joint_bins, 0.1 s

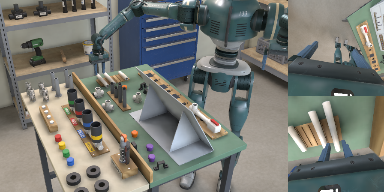R joints 96 109 -128 70 -81 59 93, 143 -713 62, -1 0 -100, 71 -70 0, 36. L joints -34 130 43 118 120 -77 50, 383 242 344, 0 0 -100, 0 -100 0, 110. Torso joints 488. Base. Camera 1798 52 997, -82 -24 -52, -29 96 1

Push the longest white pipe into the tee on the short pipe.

130 125 119 126 132 122 127 84 128 128 128 128 128 128 128 255 128 128 128 128
